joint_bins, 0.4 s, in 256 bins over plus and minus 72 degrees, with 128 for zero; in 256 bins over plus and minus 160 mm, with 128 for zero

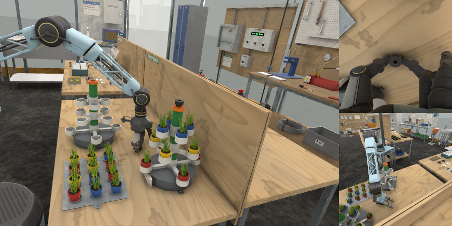R joints 47 60 7 71 -8 50 -70, 664 -572 785, 0 0 -100, 85 52 0, 31, tips 0 -29 175, 30 118 163, 0 26 177, -30 117 163. Torso joints 475. Camera -15 -1368 1408, 69 62 -37, 69 -72 10

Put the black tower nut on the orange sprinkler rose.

128 125 128 129 128 129 128 28 128 128 128 128 120 133 128 128 128 128 120 133 128
